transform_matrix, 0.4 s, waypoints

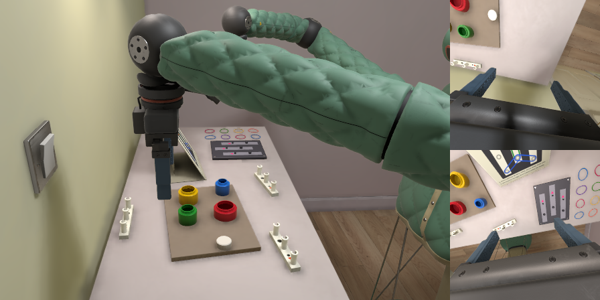R 668 -311 271, 0 0 -100, 0 -100 0, 110. L 854 289 297, 0 0 -100, 0 100 0, 110. Camera 814 861 597, -9 -91 -41, -100 9 2
right matrix: 1.000 0.000 -0.001 0.668 0.000 -1.000 0.000 -0.311 -0.001 0.000 -1.000 0.271; gripper: 0.110
left matrix: -1.000 0.000 -0.001 0.854 0.000 1.000 0.001 0.289 0.001 0.001 -1.000 0.297; gripper: 0.110

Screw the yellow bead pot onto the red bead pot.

right matrix: 1.000 0.000 -0.001 0.670 0.000 -1.000 0.000 -0.307 -0.001 0.000 -1.000 0.270; gripper: 0.076
left matrix: -0.999 -0.035 0.015 0.852 -0.035 0.999 0.005 0.287 -0.015 0.004 -1.000 0.294; gripper: 0.083
